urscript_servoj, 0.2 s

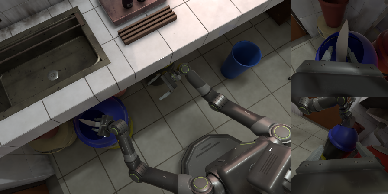R joints 62 -6 53 75 -82 82, 642 142 522, -8 96 -26, 83 21 51, 110. L joints 39 43 90 6 -94 -135, 650 538 503, 53 56 -64, 75 -66 4, 45. Torso joints 148. Camera 359 373 1623, 24 -14 -96, -51 -86 0
servoj([1.0755, -0.1034, 0.9221, 1.3071, -1.4382, 1.4396]) # right
rq_move(0) # right
servoj([0.6831, 0.7497, 1.5653, 0.1057, -1.6326, -2.3540]) # left
rq_move(150) # left
set_torso([0.148])

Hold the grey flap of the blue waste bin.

servoj([0.6762, 0.7539, 1.5759, 0.1127, -1.6306, -2.3564]) # left
rq_move(57) # left
